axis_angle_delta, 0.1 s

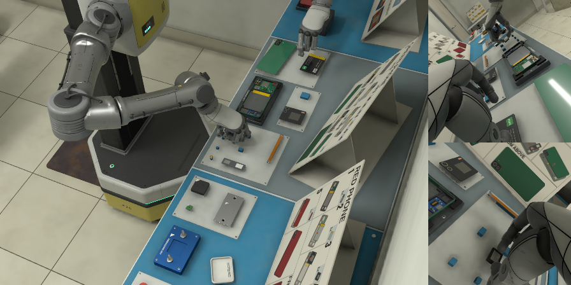R 557 -299 23, -3 0 -100, 100 9 -3, 8, tips 17 34 122, 18 67 124, 7 48 69, -11 45 62. L 642 96 62, 0 -21 -98, 0 98 -21, 28, tips 15 -20 122, 17 -82 124, 7 -47 81, -11 -43 72. Camera 1024 -1226 1292, -31 55 -78, 91 42 -7

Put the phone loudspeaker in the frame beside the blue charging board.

right position: 0.0 0.3 0.7; gripper: 0.0; thumb: 0.1 0.5 -0.1; index: 0.1 -0.4 -0.2; middle: 0.0 0.0 0.0; ring: 0.0 0.0 0.0
left position: 0.0 0.0 0.0; gripper: 2.8; thumb: 0.1 0.0 0.0; index: 0.0 0.0 0.0; middle: 0.0 0.0 0.0; ring: 0.0 0.0 0.0
